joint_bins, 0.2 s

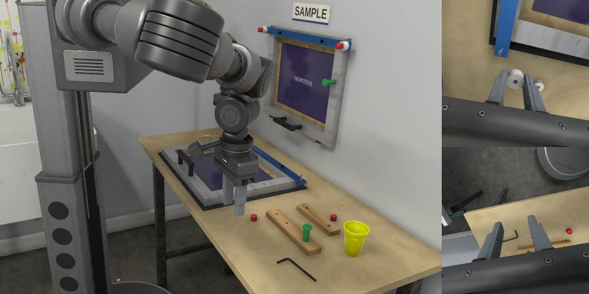R joints 92 53 -113 124 -71 -11 129, 400 -340 169, 0 0 -100, -50 86 0, 40. L joints 75 73 -112 112 -57 -17 64, 343 478 81, 0 0 -100, -87 -48 1, 25. Torso joints 877. Base. Camera 414 -1086 602, -6 93 -37, 100 7 3

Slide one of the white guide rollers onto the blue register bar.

128 128 128 129 128 128 129 93 133 116 134 120 118 135 135 0 128 128 128 128
